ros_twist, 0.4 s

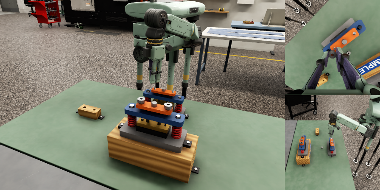R 572 329 163, 0 -1 -100, 40 92 -1, 22. Base. Camera 1247 817 505, -69 -56 -46, -63 77 1

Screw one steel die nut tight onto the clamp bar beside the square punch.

twist: {linear: {x: -0.005, y: 0.013, z: -0.024}, angular: {x: -0.01, y: 0.01, z: 0.06}}
gripper: {position: 0.015}
cmd_vel: {linear: {x: 0.000, y: 0.000}, angular: {z: 0.000}}
